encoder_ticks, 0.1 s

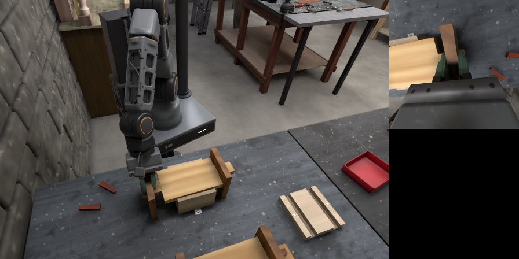R joints 39 5 134 29 20 -50, 379 -223 107, 42 -13 -90, -27 -96 1, 18. Torso joints 471. Base. Camera 779 -344 715, -59 42 -69, 55 83 3
2495,2104,3569,2380,2270,1484,18,471,0,0,2048

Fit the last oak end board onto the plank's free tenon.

2456,2099,3575,2363,2262,1538,0,471,0,0,2048
